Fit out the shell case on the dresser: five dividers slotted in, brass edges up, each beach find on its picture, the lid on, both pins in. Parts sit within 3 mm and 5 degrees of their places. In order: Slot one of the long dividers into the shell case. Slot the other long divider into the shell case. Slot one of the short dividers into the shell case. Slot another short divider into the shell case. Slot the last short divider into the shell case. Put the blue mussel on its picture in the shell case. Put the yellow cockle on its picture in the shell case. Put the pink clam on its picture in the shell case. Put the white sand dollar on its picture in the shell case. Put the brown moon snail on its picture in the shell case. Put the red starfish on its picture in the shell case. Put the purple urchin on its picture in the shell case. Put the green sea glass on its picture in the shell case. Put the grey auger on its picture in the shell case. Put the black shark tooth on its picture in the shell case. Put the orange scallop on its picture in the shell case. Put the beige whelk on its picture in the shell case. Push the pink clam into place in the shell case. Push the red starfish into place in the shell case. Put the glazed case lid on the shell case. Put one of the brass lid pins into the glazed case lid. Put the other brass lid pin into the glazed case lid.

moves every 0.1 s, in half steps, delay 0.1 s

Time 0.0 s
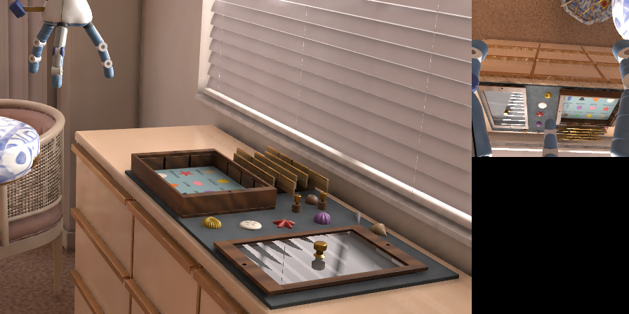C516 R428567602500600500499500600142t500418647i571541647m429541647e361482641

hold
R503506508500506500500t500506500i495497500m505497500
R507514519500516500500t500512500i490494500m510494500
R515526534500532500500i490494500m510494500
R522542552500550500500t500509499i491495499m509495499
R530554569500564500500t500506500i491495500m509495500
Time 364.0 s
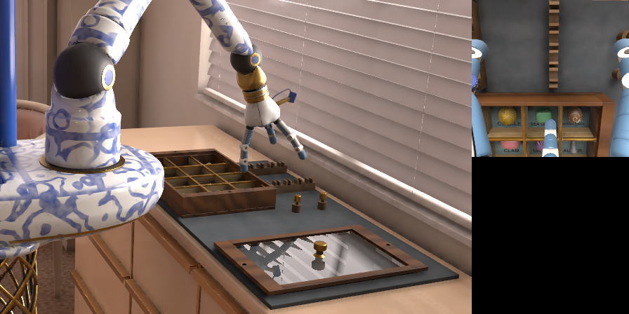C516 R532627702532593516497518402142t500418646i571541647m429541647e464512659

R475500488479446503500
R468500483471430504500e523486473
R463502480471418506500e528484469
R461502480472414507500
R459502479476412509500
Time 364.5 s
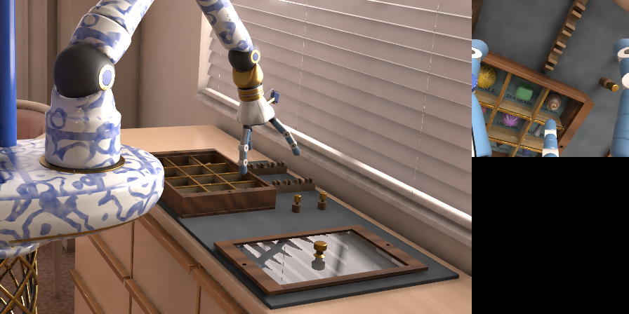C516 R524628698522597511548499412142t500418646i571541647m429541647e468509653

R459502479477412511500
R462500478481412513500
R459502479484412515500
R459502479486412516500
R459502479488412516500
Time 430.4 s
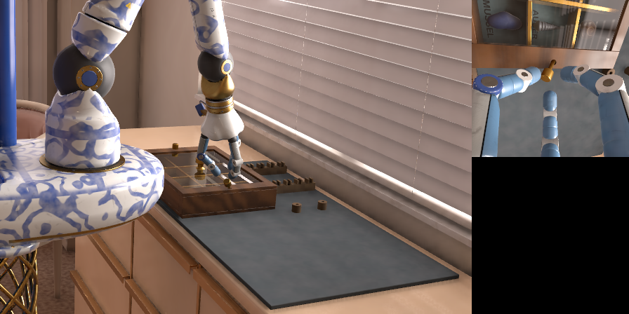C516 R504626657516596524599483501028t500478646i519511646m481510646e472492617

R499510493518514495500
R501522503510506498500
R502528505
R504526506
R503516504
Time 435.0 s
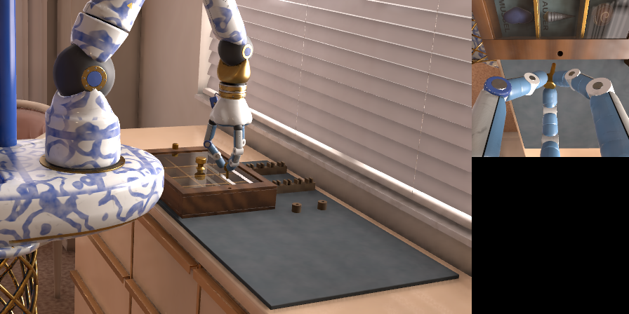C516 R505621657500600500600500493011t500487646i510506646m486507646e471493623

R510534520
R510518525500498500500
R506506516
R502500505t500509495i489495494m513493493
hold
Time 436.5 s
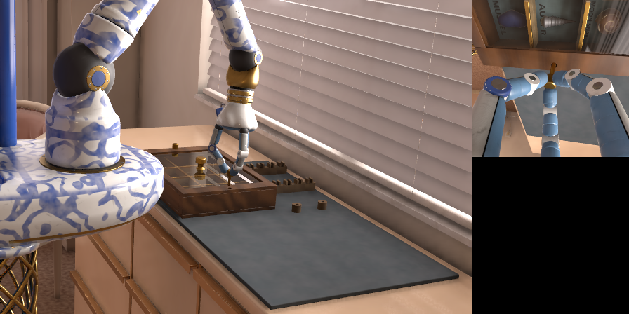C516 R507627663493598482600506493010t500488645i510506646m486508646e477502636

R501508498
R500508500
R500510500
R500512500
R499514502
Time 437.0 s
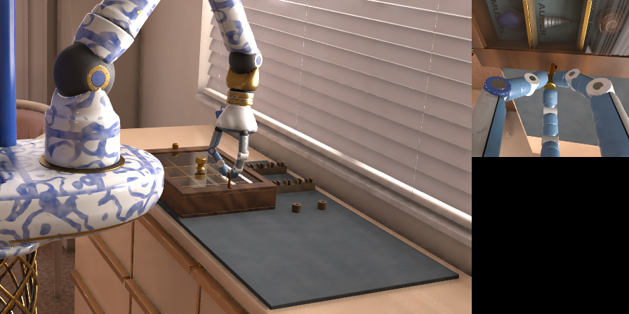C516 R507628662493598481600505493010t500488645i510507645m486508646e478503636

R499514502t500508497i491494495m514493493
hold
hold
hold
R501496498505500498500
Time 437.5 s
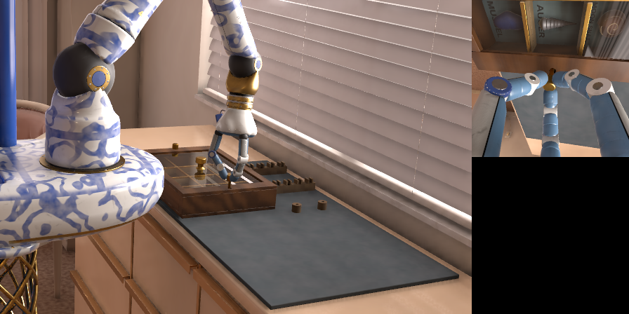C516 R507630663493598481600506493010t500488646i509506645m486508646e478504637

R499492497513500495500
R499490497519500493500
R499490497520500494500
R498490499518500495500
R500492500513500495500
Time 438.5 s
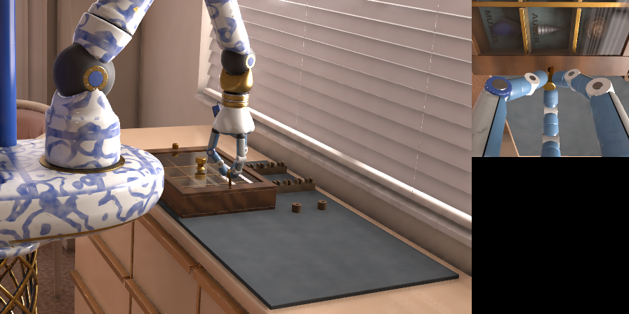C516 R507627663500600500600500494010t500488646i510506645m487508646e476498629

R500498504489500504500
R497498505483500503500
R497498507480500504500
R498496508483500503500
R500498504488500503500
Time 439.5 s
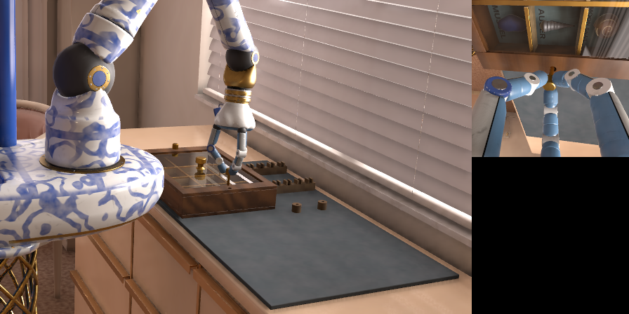C516 R506627664495598482600504494010t500488646i510506645m487508646e476502637

R500510500
R500510500
R501512498
R501512498
hold
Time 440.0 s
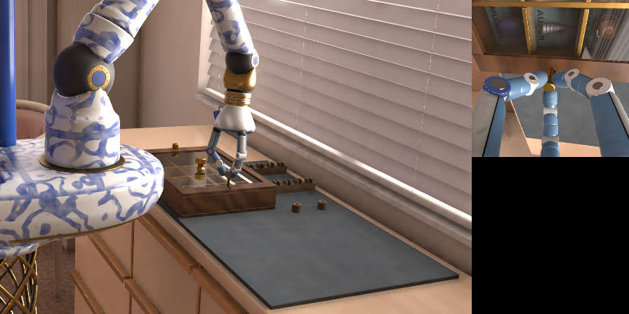C516 R506628664495598483600504494010t500487645i509506645m486507645e477503637

hold
hold
R499506497505500498500i493497497
R499502497511500496500
R499496497517500497500
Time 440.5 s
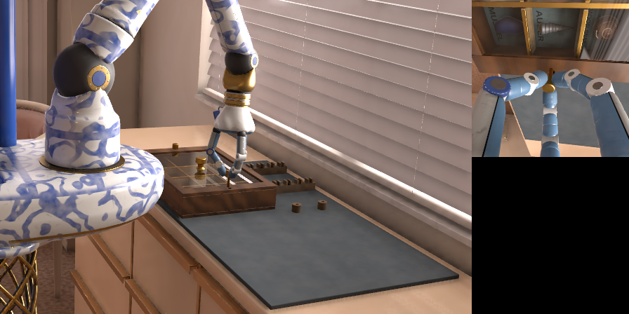C516 R506629664496599485600503494010t500487645i509506645m486507645e477502637

R499492497520500496500
R499490497518502495500
R499492497512500497500
R501496498507500499500
hold
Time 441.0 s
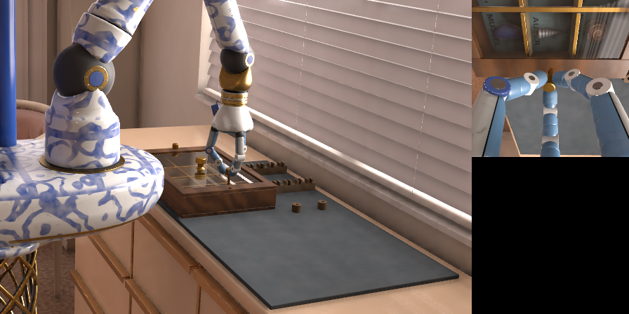C516 R506627664499600499600501494010t500487645i510506645m486507645e475498630

hold
R499498502496500500500
R501498503490500502500
R504500502486500502500t499510495i493496497m512491493
R504500502482500500500
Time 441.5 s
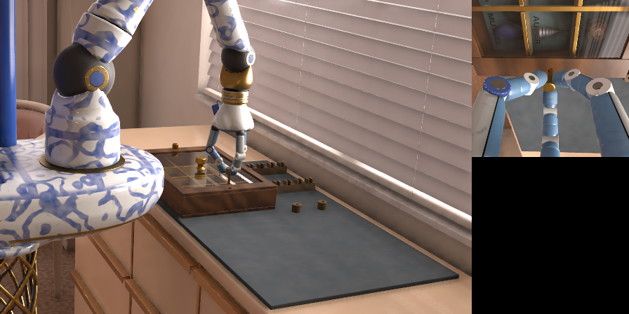C516 R506627664499600495600501493010t500487645i510506645m486507645e475498631

R502500501484500501500
R502498501487500500500
R502500501493500501500
hold
R500504500
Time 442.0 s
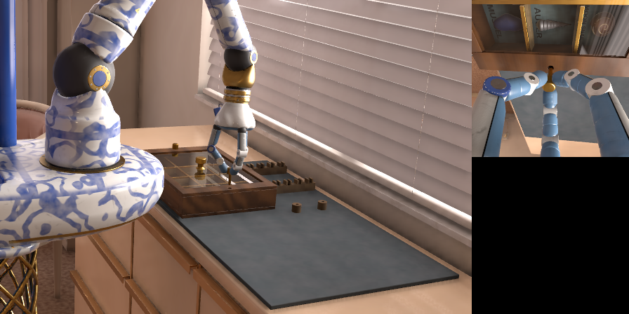C516 R507627664497599484600501493010t500487645i510506646m486507645e475501636

R498508499
R498510499
R500510500
R500508500
R500510500
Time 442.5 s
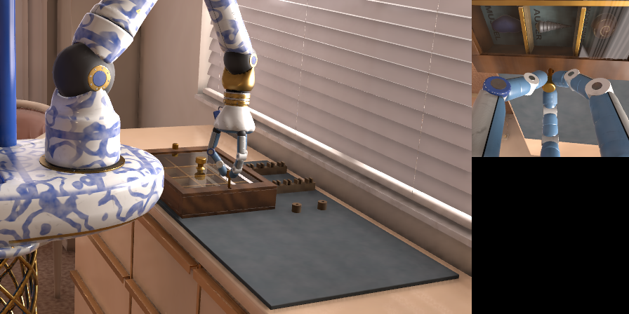C516 R506629664498599484600501493010t500487645i509506646m486507645e476502637

hold
hold
R501504498504500500500
R499500497510500498500
R499494497516500499500
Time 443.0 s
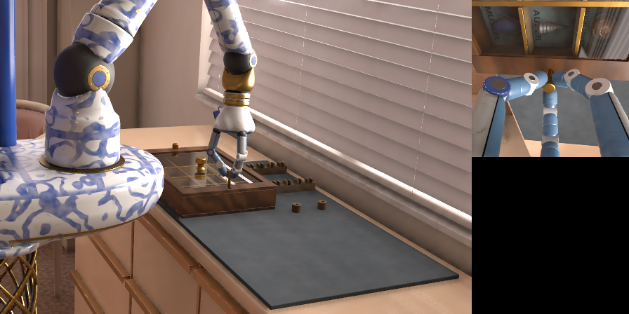C516 R507629664498599486600501493010t500487645i509506646m486507645e476502637

R501490498519500498500
R501488498517500497500
R501490498513500500500
R501494498
R501498498503500499500t499511495i494496496m513491493
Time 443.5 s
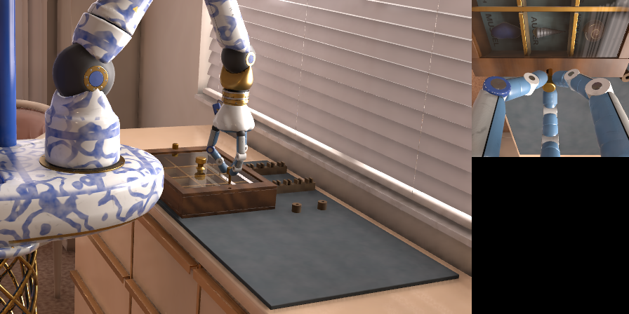C516 R507626664499600500600501493010t500487645i510506646m486507645e475498629

hold
hold
R499498502491500500500
R498500504482500500500
R497500505480500500500
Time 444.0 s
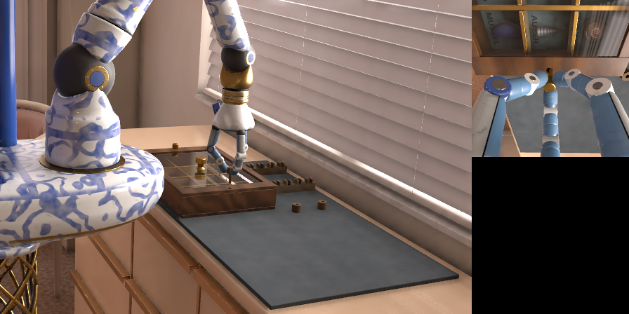C516 R506626664500600496600500494010t500488645i510506646m487508645e475498630

R498500504481500498500
R499500502487500499500
hold
R498504499
R498510499
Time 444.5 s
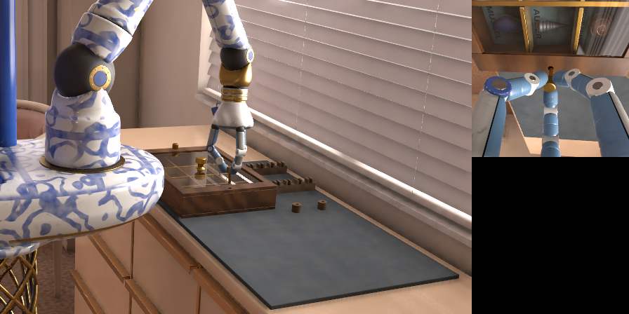C516 R506626664500599485600499494010t500488645i510506646m487508645e473500636

R500510500
R500510500
R500508500
R500508500t499510495i494496497m512490493
hold
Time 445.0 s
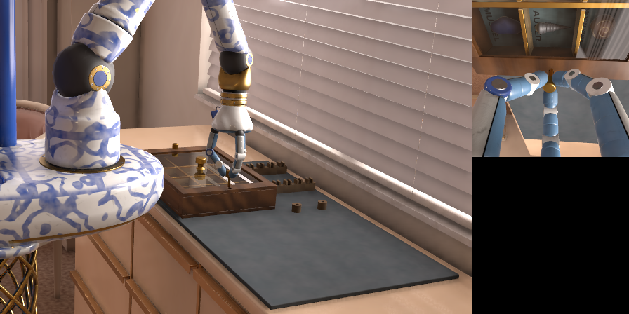C516 R506629664500599485600499494010t500488645i510506645m487508645e474501638

hold
R500516500
R500524500
R500526500
R499522497t499508496i491498497m513492493
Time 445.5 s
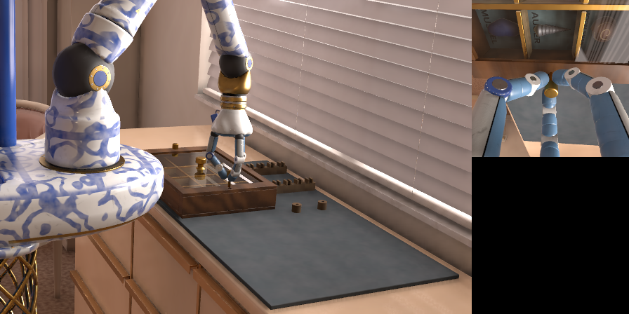C516 R506631664500599485600499494004t500492643i510504645m489504644e475502639

Rt500503499i488494493m508499497
R500502500t500501500i491496495m505501499
Rt500497502i502500500m499502501
R500500500t500491503i508504502m494505503
Rt500488503i510506502m492507503
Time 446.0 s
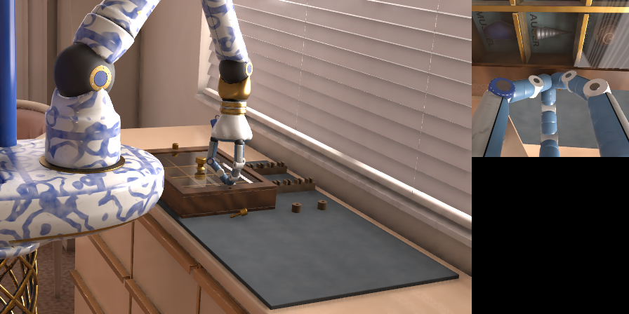C516 R506634664500599485600499494001t500493643i507504645m491503644e476504640

Rt500489503i508505502
Ri506503501
Rt500497501m498502501
hold
Rt500499500i501501500
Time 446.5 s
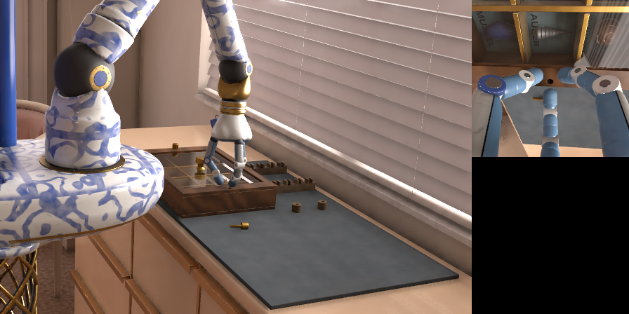C516 R506634664500599485600499494022t500481647i517509646m484509646e476504640

hold
hold
hold
R500492500504500500500
R501484498511500501500
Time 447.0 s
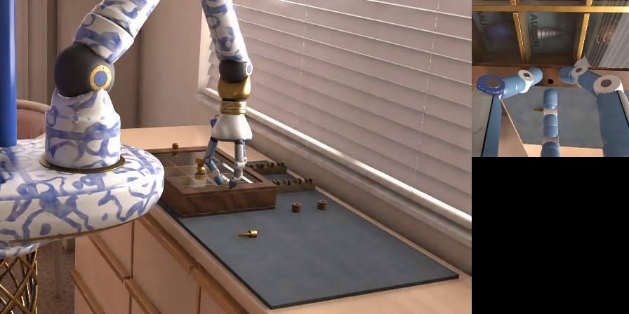C516 R506633664500599485600499494023t500480646i517510646m483509647e476504640

R501474498515500500500
R501470498517500501500
R501474498514500502500
R501480498511500501500
R500490500
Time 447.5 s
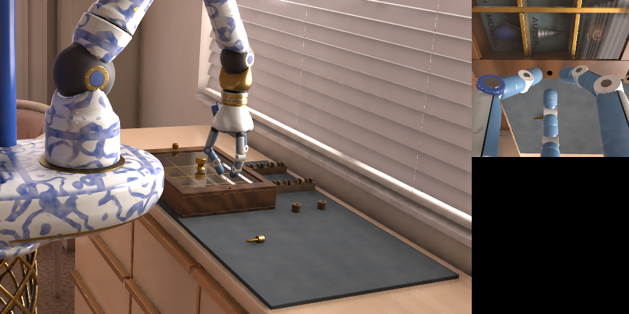C516 R506627664500600498600500494023t500480646i517510646m483509647e475498631

R500496500502500501500
R500500500
hold
hold
hold
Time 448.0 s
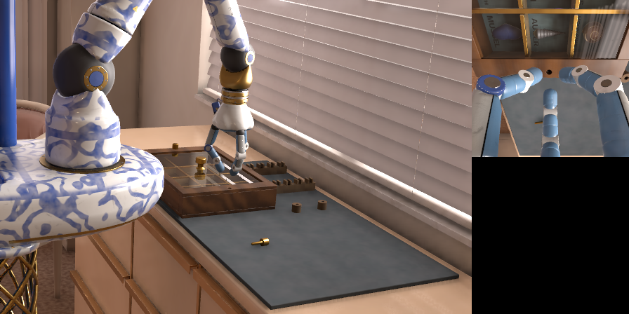C516 R506626664499600500600501494023t500480646i517510646m483509647e475497629

hold
hold
R500500500498502499500t500499500m499501500
R501500503493506501500t500498500i502501500m498502500
R501498507487510500500
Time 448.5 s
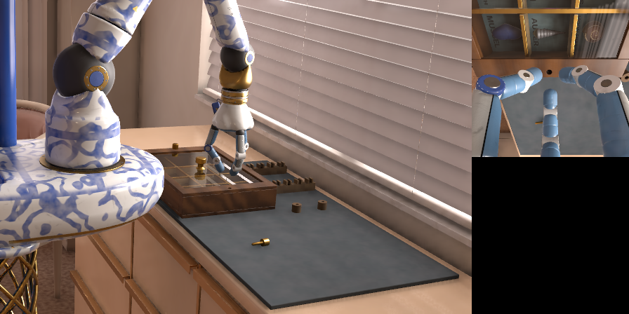C516 R506626664500600499600500493024t500480646i517510646m483510647e475498629

R502498510480516500500
R499498511474518499500t500499500m499500500
R500498513473518496500
R500500513473520496500
R500500513475520497500
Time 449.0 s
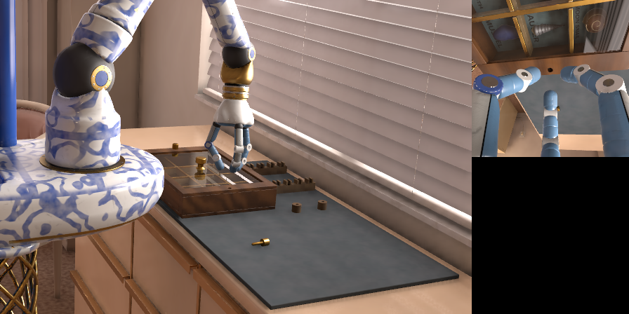C516 R506626667499598478597496477028t500478646i519511646m481511647e473502640

R501500512474518494500
R501498512475518493500
R501500512475518493500
R501500512473516492500
R500500513473516492500
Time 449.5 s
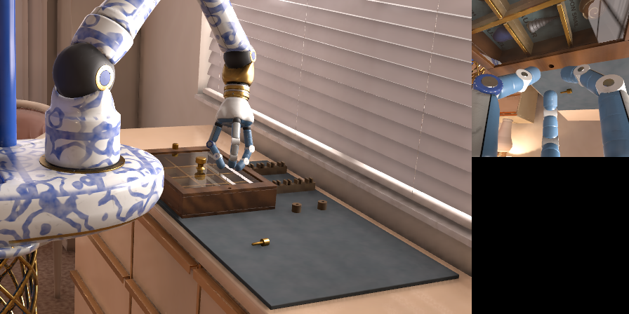C516 R506625669498590456591484463028t500478646i519511646m481511647e472510652

R499502511476516491500
R499504506477514492500
R499512497485508495500
R501520487
R500522482e510506498
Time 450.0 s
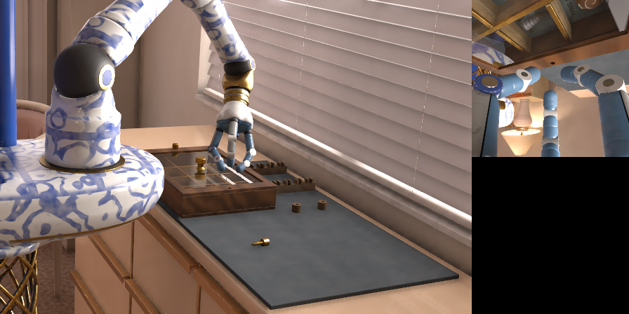C516 R506627670497580440585471457028t500478646i519511646m481511647e471521662

R499518484
R500510491
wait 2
R500500500t500503500i498499500m503499500
Rt500505500i496498500m504498500
Rm504498500
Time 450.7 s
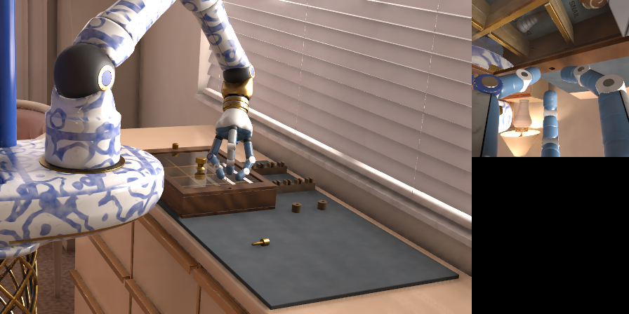C516 R506630667497580440585471457027t500478646i519511646m481511647e472521662

Rt500505500i496498500m504497500
Rt500505500i496498500m504497500
Rt500505500i496497500m504497500
Rt500505500i496497500m505497500
Rt500505500i496497500m505497500
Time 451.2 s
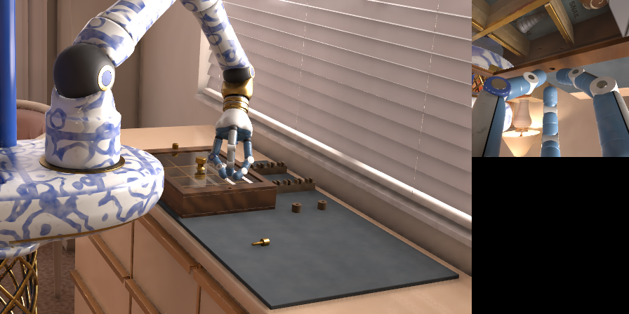C516 R506630667497580440586471457013t500486647i514508647m487507647e472522662

Rt500505500i495498500m505497500
Rt500505500i495498500m505497500
Rt500505500i495498500m505497500
Ri495497500
Rt500503498i496498498m505497497
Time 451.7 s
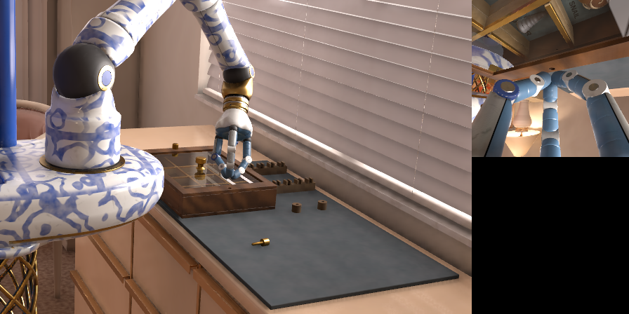C516 R506630668497580440586471457001t500493647i508505647m493504648e472521662

Rt500506497i494496496m508496495
Ri494496496
Rm507496496
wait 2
Rt500504498i496497497m505496497
Rt500496499i502501499m498501499
Rt500488499i509505499m490506499
Rt500486499i511506500m488507499
hold
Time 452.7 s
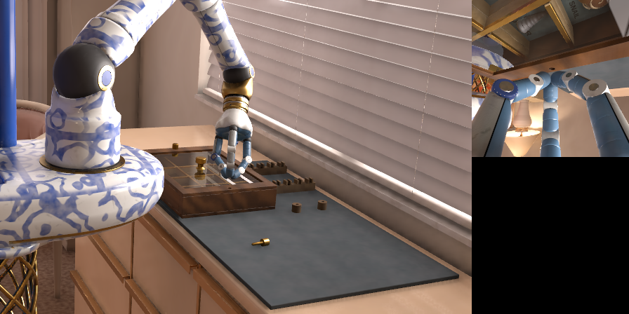C516 R506630668497580440586471457004t500490646i509505646m492505647e472521662

Rm494503500
hold
hold
hold
hold
R500496500507500499500
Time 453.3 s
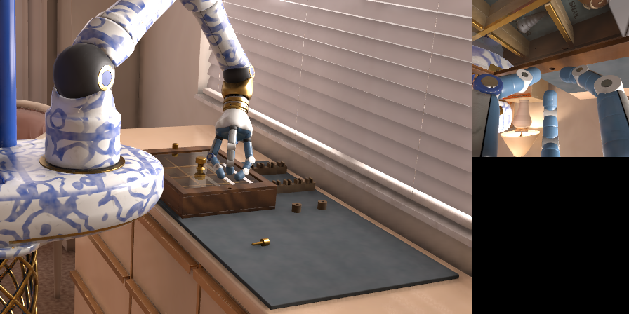C516 R506630668497580440586471457026t500479646i518511647m482511646e472521662

R501490498516500499500
R499486497522500499500
R499486497525502498500
R501486498527502499500
R499484497527500499500
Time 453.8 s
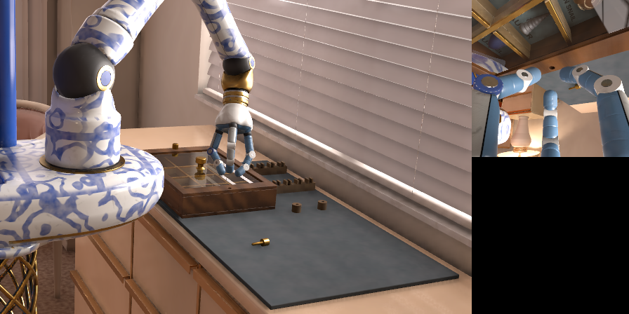C516 R506628668498589455585478452026t500479646i518511647m482511646e472513655

R500484496527500499500
R502486496527500499500
R501486498527500499500
R499486497527500499500
R500486496527500499500
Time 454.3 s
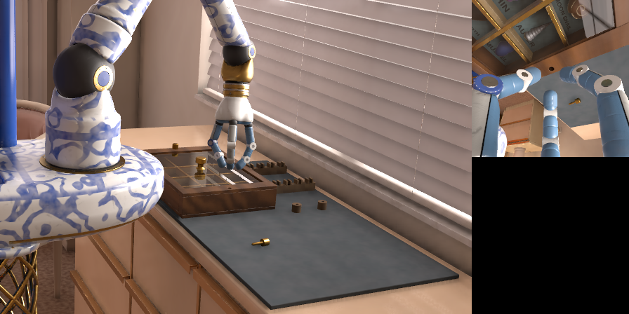C516 R506624668499598479585490448026t500479646i518511647m482511646e470503643

R500486496526500501500
R499488497524500500500
R501492498518500500500
R501496498511500501500
R500498500
